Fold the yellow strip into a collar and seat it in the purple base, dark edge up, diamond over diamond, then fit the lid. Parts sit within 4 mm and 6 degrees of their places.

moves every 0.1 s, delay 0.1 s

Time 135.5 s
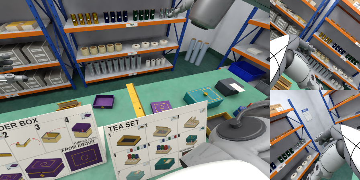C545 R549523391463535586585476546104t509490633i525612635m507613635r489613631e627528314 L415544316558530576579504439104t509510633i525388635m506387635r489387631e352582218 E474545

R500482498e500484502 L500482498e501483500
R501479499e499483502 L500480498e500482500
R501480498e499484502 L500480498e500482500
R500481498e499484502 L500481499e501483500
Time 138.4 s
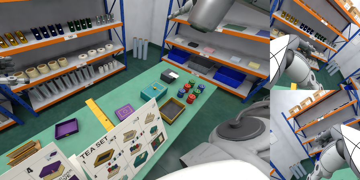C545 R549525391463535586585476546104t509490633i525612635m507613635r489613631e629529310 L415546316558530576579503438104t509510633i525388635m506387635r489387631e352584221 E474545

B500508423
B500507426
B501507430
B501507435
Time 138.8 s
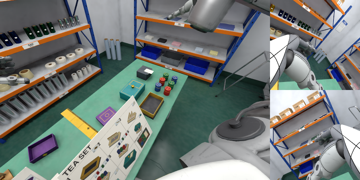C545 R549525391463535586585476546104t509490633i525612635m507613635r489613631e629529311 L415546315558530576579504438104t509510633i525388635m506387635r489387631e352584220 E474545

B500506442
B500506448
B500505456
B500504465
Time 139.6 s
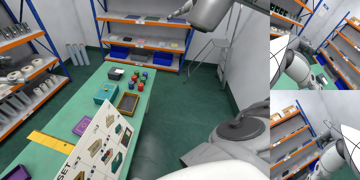C545 R549525391463535586585476546104t509490633i525612635m507613635r489613631e627529314 L415546316558530576579504439104t509510633i525388635m506387635r489387631e352584217 E474545

hold
hold
hold
hold
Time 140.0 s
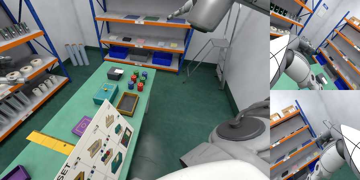C545 R549525391463535586585476546104t509490633i525612635m507613635r489613631e627529314 L415546315558530576579504439104t509510633i525388635m506387635r489387631e353584217 E474545

E502500
E518500
E547501
E582501
E610502
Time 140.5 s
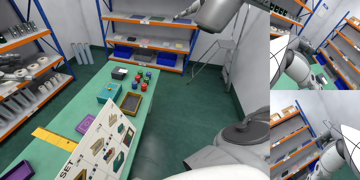C545 R567525384473535590590476536104t509490633i525612635m507613635r489613631e636529299 L425546325566530569571504430104t509510633i525388635m506387635r489387631e352583233 E480545

E623502
E619502
E598502
E564501
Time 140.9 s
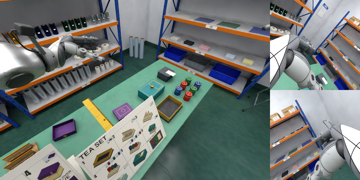C546 R634524332520535592596476488104t509490633i525612635m507613635r489613631e653528224 L482546349591530528528504404104t509510633i525388635m506387635r489387631e373583305 E510546

hold
hold
hold
hold
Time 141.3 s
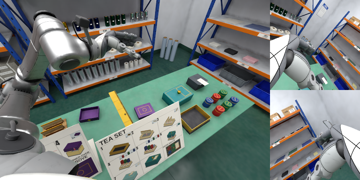C546 R649524309535535587593476472104t509490633i525612635m507613635r489613631e650528199 L501546350595530513512504401104t509510633i525388635m506387635r489387631e387583324 E519546

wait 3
Li499500500m500504500
Li497500500m499525496r499517501
Li494500500m499554477r499546491
Li493500500m500557458r500566460
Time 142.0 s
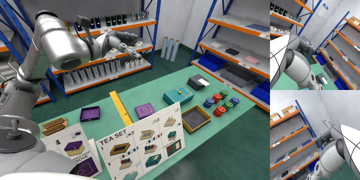C546 R649524309535535587593476472104t509490633i525612635m507613635r489613631e650528199 L501546350595530512512504401099t509510633i523387635m506403634r488396632e387583325 E519546

Lm501536454r501551443
Lm501514471r502523451
Lr501503476
Lm500502493
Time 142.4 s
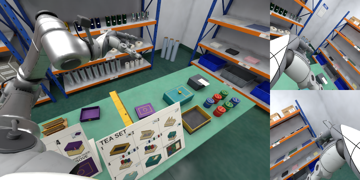C546 R649524309535535587593476472104t509490633i525612635m507613635r489613631e650528199 L501546350595530512512503401074t509510633i517389635m506451587r489457579e387583325 E519546

hold
L500500497499501499500
L503501492496503498500m500500499e499501500
L507503485492506495500e498499499
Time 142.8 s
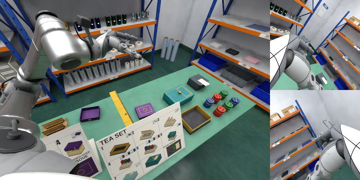C546 R649524309535535587593476472104t509490633i525612635m507613635r489613631e650528199 L502546350595529511511502401073t509510633i517389635m506453580r489457572e387583325 E519546

L511504477487510492500e497499497
L513504469481513490500e496500497
L514503463475516487500e494499495
L513499458468517484500e492499494
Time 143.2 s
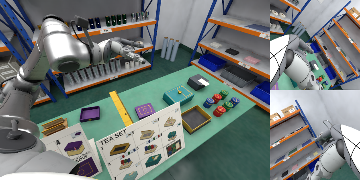C546 R649524309535535587593476472104t509490633i525612635m507613635r489613631e650528199 L507548340598519494497483402073t509510633i517389635m506453580r489457572e386583324 E519546

L510493457460517482500e493499494
L505486460453517480500e491499491
L501479467446515479500e489499490
L497473480439512479500e490499491
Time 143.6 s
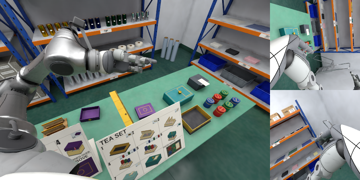C546 R649524309535535587593476472104t509490633i525612635m507613635r489613631e650528199 L511542319592474469460431439073t509510633i517389635m506453580r489457572e381581320 E519546

L494471497434509479500e491501491
L492474517430506480500e492502491
L490482536427502481500e492503490
L489496552425498482500e494504490
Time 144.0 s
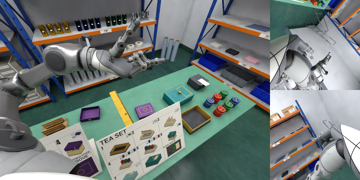C546 R649524309535535587593476472104t509490633i525612635m507613635r489613631e650528199 L508529323576435511435428524073t509510633i517389635m506453580r489457572e376578317 E519546

L488512563425493483500
L485531568427489485500
L482547566430486487500
L479561559434483488500
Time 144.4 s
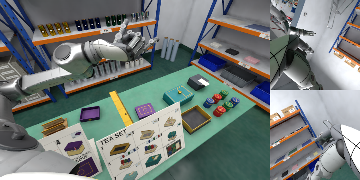C546 R649524309535535587593476472104t509490633i525612635m507613635r489613631e650529199 L503536350560464571422490561073t509510633i517389635m506453580r489457572e374578313 E519546

L476569549439481490500
L474572537446480493500
L474570526453480496500
L475564516460481497500
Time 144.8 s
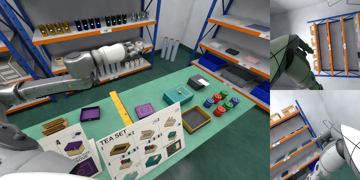C546 R649524309535535587593476472104t509490633i525612635m507613635r489613631e650528199 L493567373538534586413545521073t509510633i517389635m506453580r489457572e370577309 E519546

L477553508468483499500
L481540502477487500500
L487526499485491500500
L493513499492495501500
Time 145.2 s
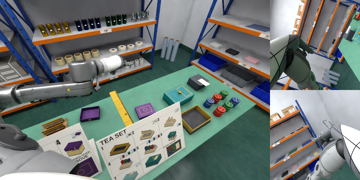C546 R649524309535535587593476472104t509490633i525612635m507613635r489613631e650528199 L482594377521574565415547474073t509510633i517389635m506453580r489457572e368575307 E519546

L497504499497498501500
hold
hold
hold
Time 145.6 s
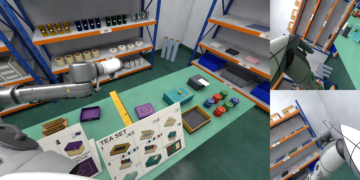C546 R649524309535535587593476472104t509490633i525612635m507613635r489613631e650529199 L481597377518577561416545469073t509510633i517389635m506453580r489457572e368575307 E519546

hold
hold
L499498498
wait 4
Rr499483501
Rr499454491
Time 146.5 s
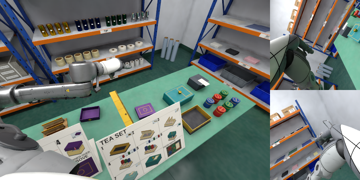C546 R649524309535535587593476472104t509490633i525612635m507613635r489613631e650529199 L481596377518577561416545469073t509510633i517389635m506453580r489457572e368574307 E519546

Ri501500500r500434460
Rr501449443
Rr502478451
hold
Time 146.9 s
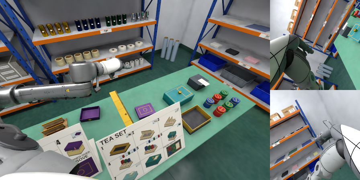C546 R649524309535535587593476472104t509490633i526612635m507613635r488543585e650529199 L481596377518577561416545469073t509510633i517389635m506453580r489457572e368574307 E519546

hold
hold
R499500499
R497503501499498502500
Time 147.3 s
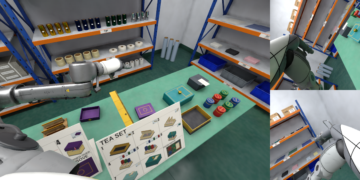C546 R649524309535535587593476472104t509490633i526612635m507613635r489544572e650529199 L481596377518577561416545469073t509510633i517389635m506453580r489457572e368574307 E519546

R493507503499496504500
R489511505498494506500e500500502
R485515508497492508500e500499503
R480519510497490511500e502503502
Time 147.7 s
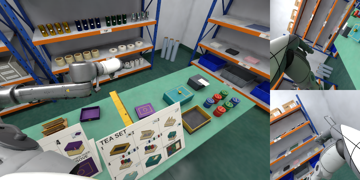C546 R645529311526539588596482479104t509490633i526612635m507613635r490544572e650529200 L481596377518577562416545469073t509510633i517389635m506453580r489457572e368574307 E519546

R475522511497488514500e502504502
R469523511496486517500e501502503
R463523510496484520500e501502501
R456523508497483523500e501503501
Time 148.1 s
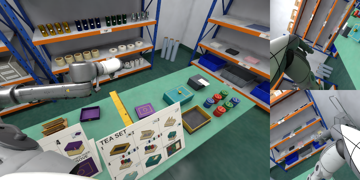C546 R632539317500547588600504498104t509490633i526612635m507613635r490544572e651530201 L481596377518577561416545469073t509510633i517389635m506453580r489457572e368574307 E519546

R451520506498483527500e500502502
R447514505498483531500e500501503
R444506503499484534500e501503503
R443496501500486538500e502505504
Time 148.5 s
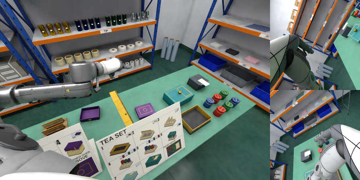C546 R609547320461540583587544520104t509490633i526612635m507613635r490544572e651531202 L481596377518577562416545469073t509510633i517389635m506453580r489457572e368574307 E519546

R445486500500487542500e502504502
R452474501501490544500e502503502
R461463503502494547500e501503504
R473454506502497550500e502506504
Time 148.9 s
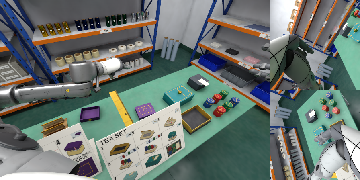C546 R588540320435510575548582530104t509490633i526612635m506613635r490544572e651532203 L481596377518577562416545469073t509510633i517389635m506453580r489457572e368574307 E519546

R489448511501501552500e502507506
R507446517501505553500e502507506
R524449522500509553500e502507507
R539456526497512554500e503509508
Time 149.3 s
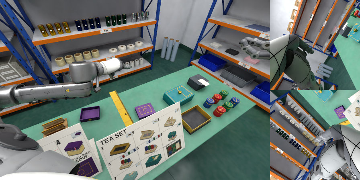C546 R584514327453457578470590531104t509490633i526612635m506613635r490544572e652532206 L481596377518577561416545469073t509510633i517389635m506453580r489457572e368574307 E519546

R546466527495513553500e503511513
R545479527492512552500e503512515
R539491527489510550500e503510519
R532505528485508548500e503512523
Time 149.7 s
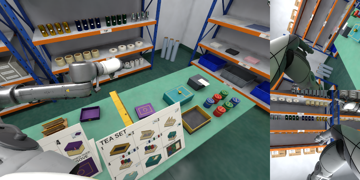C546 R603501338501449586423554533104t509490633i526612635m506613635r490544572e653535209 L481596377518577562416545469073t509510633i517389635m506453580r489457572e368574307 E519546

R524513529483506546500e503511524
R517526529480505544500
R510535526478505541500e501509525
R502542523476505537500e500507525
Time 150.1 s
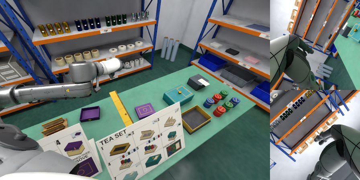C546 R617511353535493593407495535104t509490633i526612635m506613635r490544572e654539221 L481597377518577562416545469073t509510633i517389635m506453580r489457572e368574307 E519546

R494547519475504534500e499504524
R487550515473504532500e498501524
R481551509472503528500e498502523
R476550503472501525500
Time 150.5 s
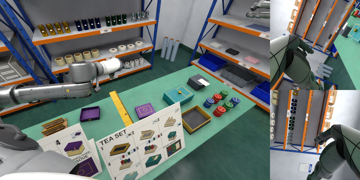C546 R614534361531546583419466549104t509490633i526612635m506613635r490544572e653540231 L481596376518577562416545469073t509510633i517389635m506453580r489457572e368574307 E519546

R473547497473501522500
R471542493474501519500
R469538489475500516500
R470533486477499514500
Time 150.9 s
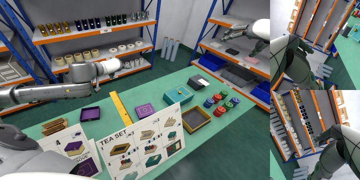C546 R603554359514578561431464562104t509490633i526612635m506613635r490544572e652540236 L481597376518577562416545469073t509510633i517389635m506453580r489457572e368574307 E519546

R472527484479498511500
R475524484481498509500e496496514
R478519484483499508500e496495512
R482514485486499506500e497498510
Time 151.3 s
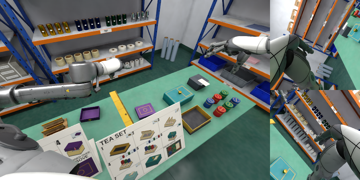C546 R588569351496595529435475572104t509490633i526612635m506613635r490544572e650539243 L481596376518577561416545469073t509510633i517389635m506453580r489457572e368574307 E519546

R486510488489499505500e497499510
R489507490492499504500
R493504493495499502500
R497501496
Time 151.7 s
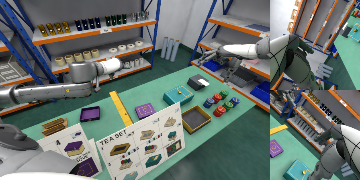C546 R582574346489598515436482574104t509490633i526612635m506613635r490544572e650539246 L481597376518577562416545469073t509510633i517389635m506453580r489457572e368574307 E519546

R499499498499500500500
hold
hold
hold
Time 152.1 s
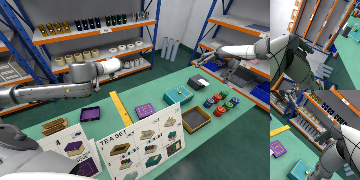C546 R582574346489599513436483575104t509490633i526612635m506613635r490544572e650539246 L481597376518577561416545469073t509510633i517389635m506453580r489457572e368574307 E519546

hold
R501499498
R501498498
R500498498
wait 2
Rt501504501i500498501m500498500 L499518495494500502500t500496501i499502501
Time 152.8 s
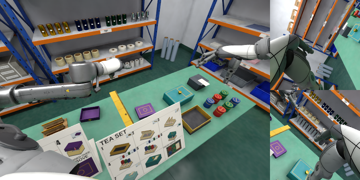C546 R582574345489599513436483575104t509490633i526612635m506613635r490544572e650538246 L481597376518577561416545469073t509510633i517389635m506453580r489457572e368574307 E519546

Rt501507501i500494501m500495500 L498537491488500503500t501493501i499505501
Rt502510500i500491500m500492500 L497544490486500504500t502490501i500509501
Rt502510500i500492499m500490500 L497545490485500504500t502490500i500510500
Rt502510500i500495498m500489500 L498544490485500504500t502491500i500510500
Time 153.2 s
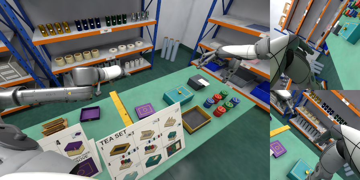C546 R582574345489599513436483575090t510499634i526603637m506606635r490544572e650538246 L480613373514587548414535462060t510501634i516397636m506453580r489457572e369576308 E519546

Rt502510500i500495499m500489500 L498544490485500505500t500500499i500501500
Rt502511500i500493500m500489500 L498544490486500505500t500489500i500510500m500500499r500500498
Rt502511500i500490500m500489500 L497544491486500504500t500499500i500499500m500499500r500499500
Rt502510500i500489500m500489500 L497544491485500504500t501496499i500502499
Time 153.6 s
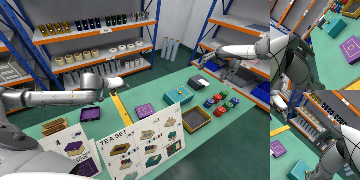C546 R582574345489599513436483575067t512511634i526596635m506593635r490544572e650538246 L479633368508596527412520456047t511493634i516406636m506453580r489457571e372579310 E519546

Rt502510500i500489500m500489500 L498544492485500504500t500495500i500504500r500500501
Rt501509500i500489500m500489500 L499542495488500504500t501479498i501522498m500500498r500500498
Rt501508500i500489500m500489500 L500539497491500503500t500500499i500500499m500501500r500501500
Rt501508500i500489500m500488500 L499538498493500502500t499506499
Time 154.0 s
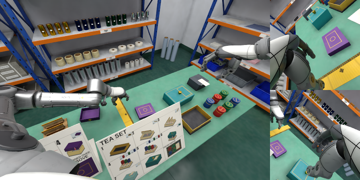C546 R582574345489599513436483575041t514523634i526582635m506579635r490544572e650538246 L478653365502600507411506454030t513481633i517418635m506452579r489456570e377584314 E519546

Rt501508500i500489500m500495500 L500535499494500502500r500500501e513511509
Rt500502500i500495500m500495500 L500521499e510506508
Rt500502500i500495500 L500506499499500501500e504502503
Rt500501500i500499500 L500499499
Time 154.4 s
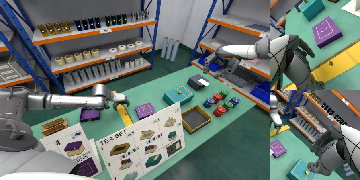C546 R582574345489599513436483575024t515530634i526571635m506570635r490544572e650538245 L478666364500600500411500454046t512492633i516406635m506453580r489457571e380586316 E519546

Rt501515496i499492498m500493497r500500498
Rt500501500i500499500m501500500r500500499 L500501499
Rt500505499i500497499m500497499 L501512501
Rt500512496i499494498m500494498r500500498 L502523502
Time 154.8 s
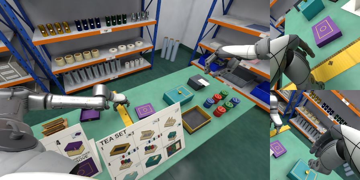C546 R582574345489599513436483575013t516536633i525566635m507566634r490544570e650538246 L478667365500600500411500454046t512492633i516406635m506453580r489456571e381588316 E519546

Rt499497501i500502501m500502501r500500501 L502524501
L501518499
L500509499
hold
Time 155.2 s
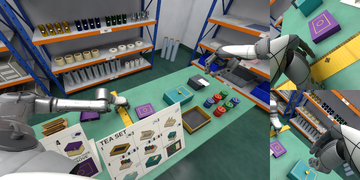C546 R582574345489599513436483575014t516537633i525567635m507566635r490544571e650538246 L479674366501600500411501454046t512492633i516407634m506453580r489456571e383593316 E519546

hold
hold
L498509498
L498511498t501498499i500500499
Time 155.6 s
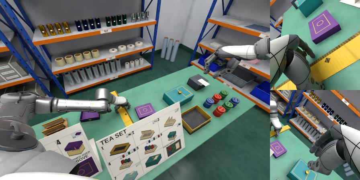C546 R582574346489599513436483575020t516533634i525568636m507568636r490544571e650539246 L479674366500600501411501454046t512492633i516408634m506453580r489456571e383593316 E519546

Lt501495495i500504495
Lt501494495
Lt502493495i500507495
Lt501493495i500507495
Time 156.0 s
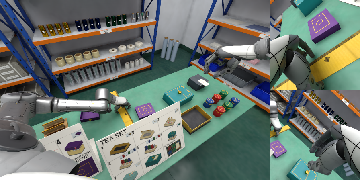C546 R582574346489599513436483575020t516533634i525568636m507568636r490544571e650539247 L479675366500600500411500454041t513489628i516409629m506453580r489456571e384593317 E519546

Lt501494495i500508495
Li500507496
Lt501497498i501506499
Lt500499501i500501500
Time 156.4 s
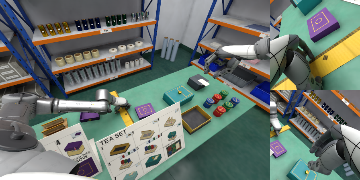C546 R582574346489599513436483575020t516533634i525568636m507568636r490544571e650538246 L478677366500600500411500454032t514483623i516416624m506453580r489456571e384594316 E519546

Lt500498504i501504500m500500499r500500499
Lt500496503i501505499m500500497r500500497
Lt500496502i501506499m500500496
Lt500496500r500500497
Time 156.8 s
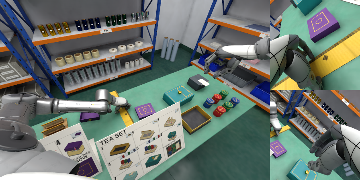C546 R582574345489599513436483575020t516533634i525568636m507568636r490544571e650538246 L479676366500600500411500454031t514483625i517417624m506453579r489456570e384594316 E519546

Lt500496500m500500497r500500497
Lt500496500m500500497r500500497
Lt500494500i500507498m500500497r500500497
L499499498t501489499i502512497m500500497r500499498
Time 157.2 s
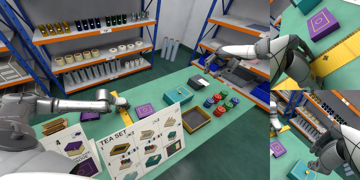C546 R582574346489599513436483575020t516533634i525568636m507568636r490544571e650539246 L479676366499600500411499454031t514483625i517417624m506453575r489456566e384594316 E519546

L499494498t501483498i502517495m500500497r500499498
L499488499t501482497m501500497r500499498
L499480499500500499500t501482496m501499497r500499497
L502466498500503497500t502482496
